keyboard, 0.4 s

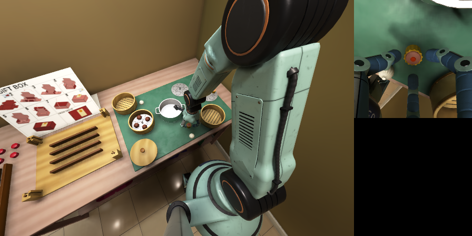R 76 647 323, 0 100 0, 82 0 57, 42, tips 0 -28 147, 25 14 147, -25 15 147. Base. Camera 705, 0 87 49, 100 0 0

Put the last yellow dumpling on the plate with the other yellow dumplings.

> f22 x16 thumb 0 6 0 index -5 -4 0 middle 6 -4 0
